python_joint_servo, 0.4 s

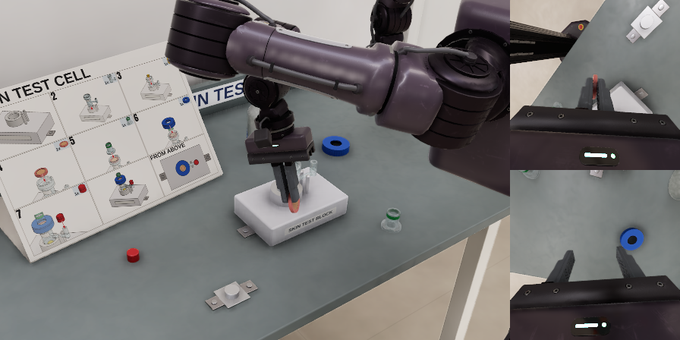R joints 116 57 -128 123 -69 3 60, 392 -245 175, 0 0 -100, 100 5 0, 67. L joints 104 34 -118 112 -73 21 96, 352 138 164, -32 2 -95, 89 35 -29, 6. Torso joints 894. Base. Camera -165 915 844, 51 -66 -56, -78 -63 3
right.servo_j([2.026, 0.990, -2.229, 2.147, -1.208, 0.058, 1.040])
right.gripper.move(0.067)
left.servo_j([1.818, 0.586, -2.055, 1.963, -1.272, 0.367, 1.668])
left.gripper.move(0.006)
torso.move(0.894)
base.move(0.000, 0.000, 0.000)

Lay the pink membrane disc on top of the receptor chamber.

right.servo_j([2.027, 0.991, -2.229, 2.147, -1.209, 0.058, 1.040])
left.servo_j([1.835, 0.420, -2.077, 1.676, -1.245, 0.683, 1.776])
left.gripper.move(0.007)
